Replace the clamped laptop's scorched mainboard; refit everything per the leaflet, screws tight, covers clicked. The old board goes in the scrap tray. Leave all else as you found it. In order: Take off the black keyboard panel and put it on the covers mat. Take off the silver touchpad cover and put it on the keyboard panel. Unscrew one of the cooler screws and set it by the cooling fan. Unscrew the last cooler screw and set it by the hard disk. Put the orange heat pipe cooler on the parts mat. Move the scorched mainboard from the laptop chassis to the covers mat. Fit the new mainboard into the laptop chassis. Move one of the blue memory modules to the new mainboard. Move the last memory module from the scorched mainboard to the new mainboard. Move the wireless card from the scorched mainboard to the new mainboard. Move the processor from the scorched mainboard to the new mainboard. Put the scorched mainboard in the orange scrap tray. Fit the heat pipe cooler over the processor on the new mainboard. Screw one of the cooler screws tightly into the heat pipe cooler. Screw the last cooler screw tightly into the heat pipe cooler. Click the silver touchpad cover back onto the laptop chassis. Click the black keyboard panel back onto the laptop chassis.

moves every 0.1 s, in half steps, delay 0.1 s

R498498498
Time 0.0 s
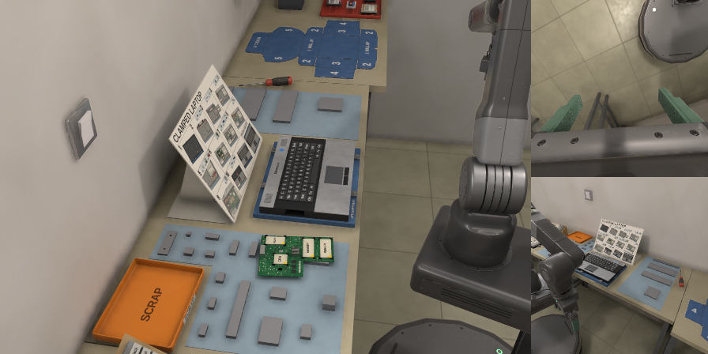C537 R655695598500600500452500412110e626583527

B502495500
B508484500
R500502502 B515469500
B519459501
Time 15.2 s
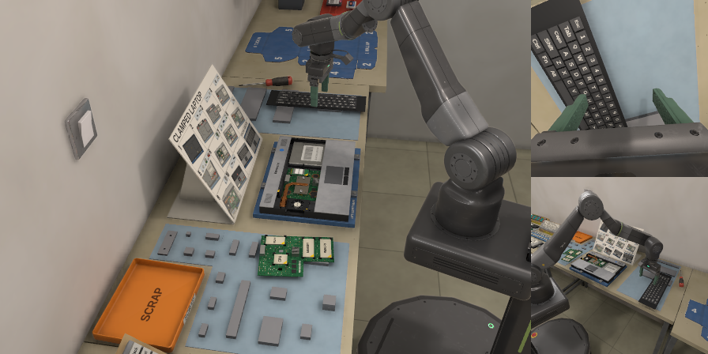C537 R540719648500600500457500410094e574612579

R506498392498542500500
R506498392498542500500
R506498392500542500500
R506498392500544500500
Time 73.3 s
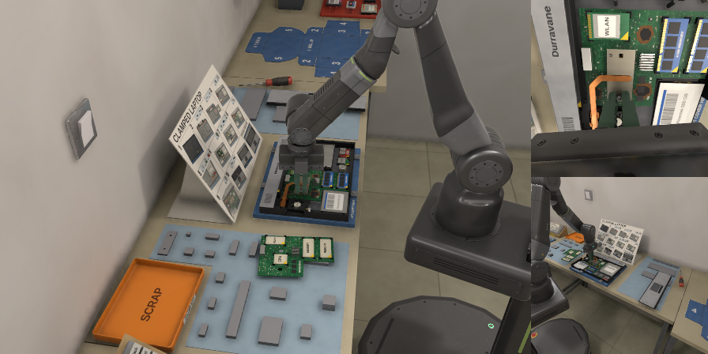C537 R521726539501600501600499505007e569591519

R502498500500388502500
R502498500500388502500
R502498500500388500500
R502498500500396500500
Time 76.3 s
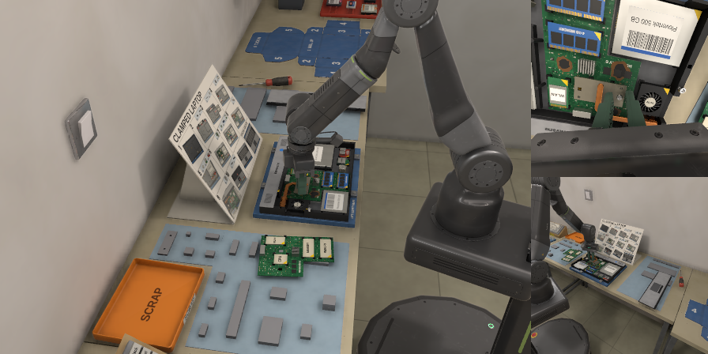C537 R521725539500600500491500400017e569590519

R502500500500612500500
R500500500500612500500
R500498500500612500500
R502498500500612500500
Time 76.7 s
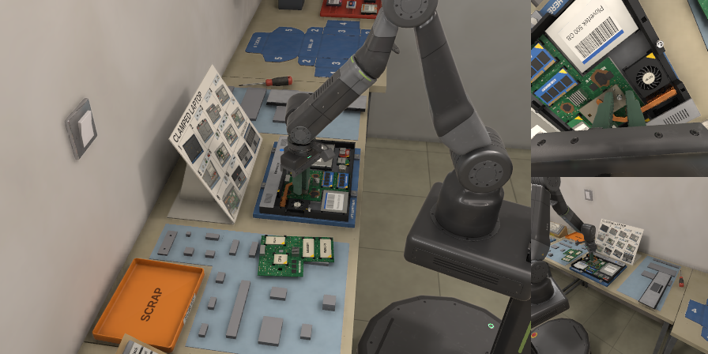C537 R521725539501600500427500432017e569591519

R502498500500612502500
R502500500500612500500
R502498500500612500500
R502498500502612500500
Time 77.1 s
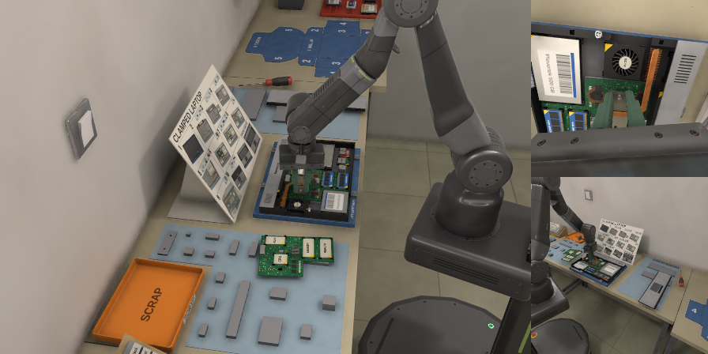C537 R521725539500600499400500509017e569590519

R502498500502612500500
R502500500500612500500
R502500500500612502500
R502500500500612502500
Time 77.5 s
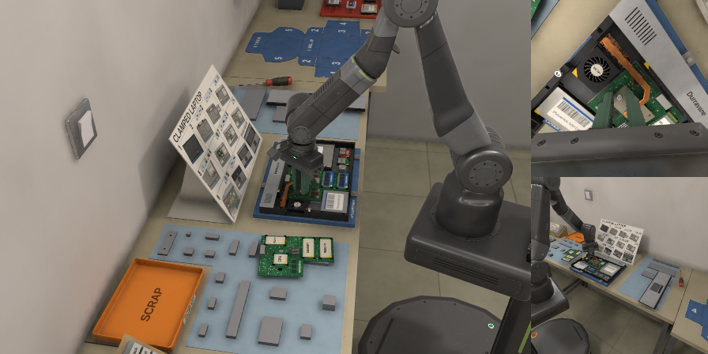C537 R521725539500600500440500580017e569590519

R502500500500586500500
R502502500500542500500
hold
hold
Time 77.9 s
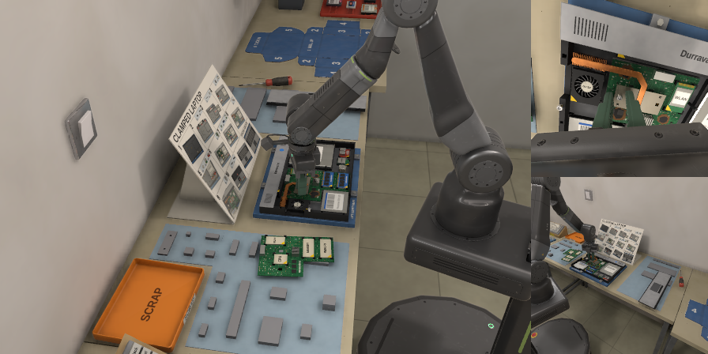C537 R521726539500600500485500599017e569591519

hold
R500498500500500500483
hold
hold
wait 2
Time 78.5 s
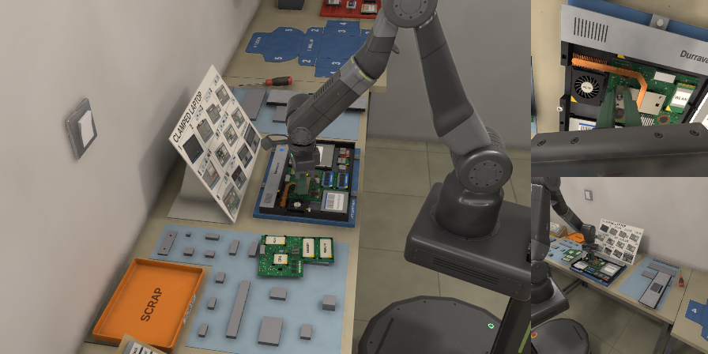C537 R521726539500600500485500599008e569591519

hold
R502498500500474500500
R502498500500430500500
R502498500500400500500
